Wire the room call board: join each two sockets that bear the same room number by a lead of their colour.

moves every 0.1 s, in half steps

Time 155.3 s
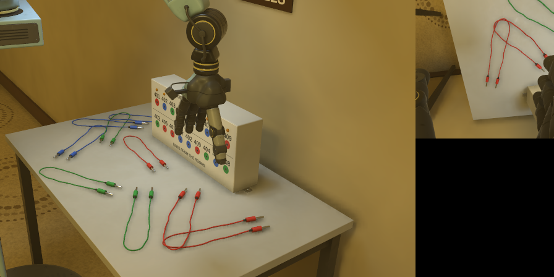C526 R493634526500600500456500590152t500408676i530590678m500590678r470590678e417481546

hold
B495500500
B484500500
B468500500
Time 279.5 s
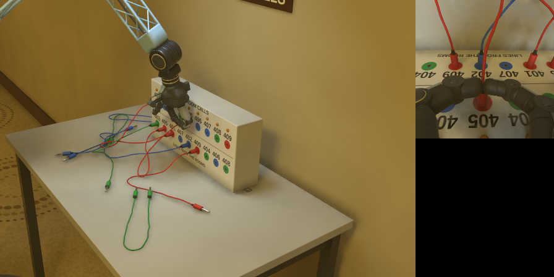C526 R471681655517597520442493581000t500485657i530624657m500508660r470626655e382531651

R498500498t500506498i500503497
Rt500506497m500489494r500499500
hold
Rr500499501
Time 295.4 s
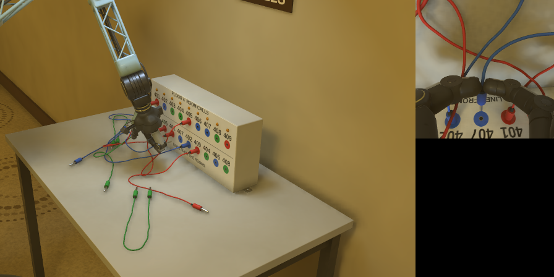C526 R449705656521594526442491581001t500483658i530613667m500508660r470620660e381541663

R540498530
R529500520
R522500515
R517498512
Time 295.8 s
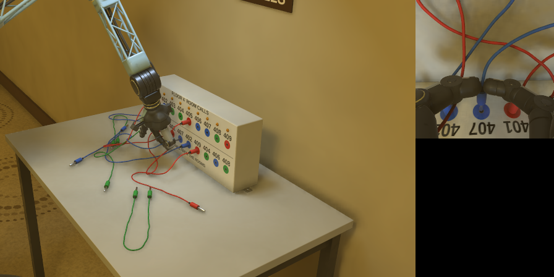C526 R457705662520595524441493580001t500483658i530613667m500508660r470620660e382544665

R515498513
R517500512
R517500512
R519500512
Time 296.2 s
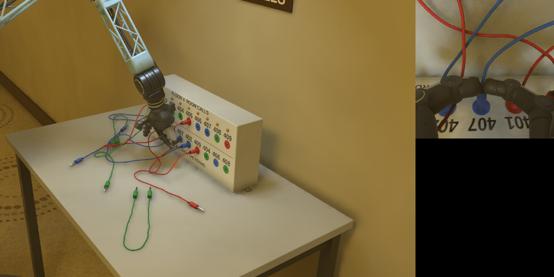C526 R460705664520595524441493581001t500483658i530613667m500508660r470620660e382545666

R520500514
R520500516
R522498517
R524498517
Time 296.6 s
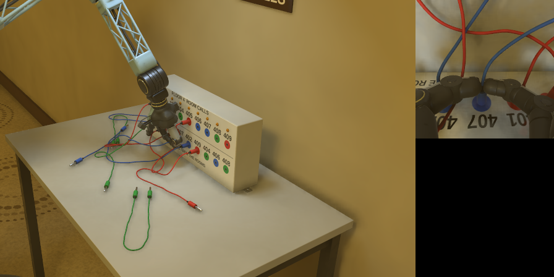C526 R463705666521595524441492581001t500483657i530613666m500508660r470620660e383547667

R522498515
R520496514i500503497r500508493
R515496513
R505496505r500508493
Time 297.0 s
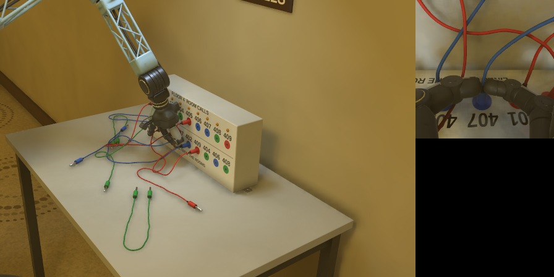C526 R464705666521595525440492580001t500484657i530613667m500508660r470624657e383547666

R496496499i500504497m500495498
R495498497i500504497r500502497
Rr500501499
hold
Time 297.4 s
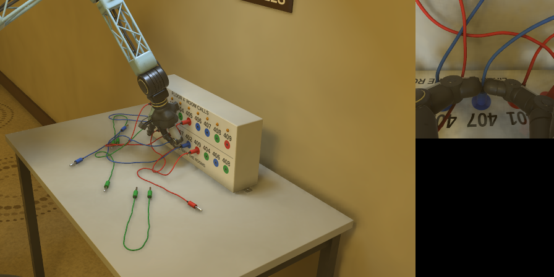C526 R463705666521595525441492580001t500484658i530613667m500508660r470627655e383546666

hold
Rt500500501i500510491m500507500r500497503
Rt500496500i500512490m500512499
Rt500492500i500513488m500516499
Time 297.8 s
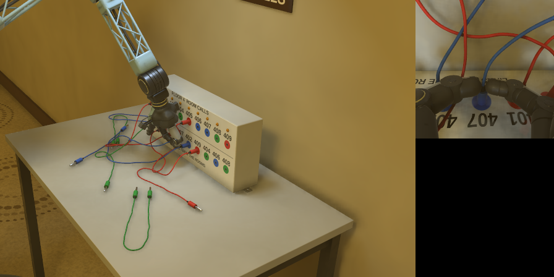C526 R463705666521595524441492580007t500483658i530617664m500513660r470626655e383546666

Rt500492500i500507493m500509500
Rt500493500i500505495m500503501
R500498498t500495500i500503497m500499501
R499494496i500503497m500498501
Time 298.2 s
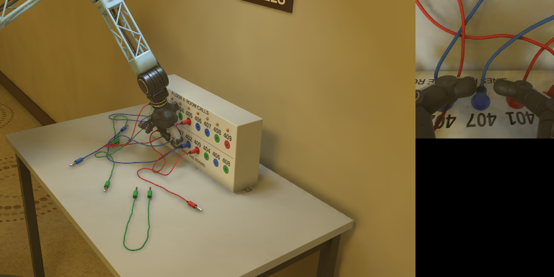C526 R463705666521595524441492581021t500477657i530621660m500522660r470625657e382546667

R496486493
R490468490m500499500
R481446488498498500500t500498501i500503497
R464426488498496500500t500499501i500503497
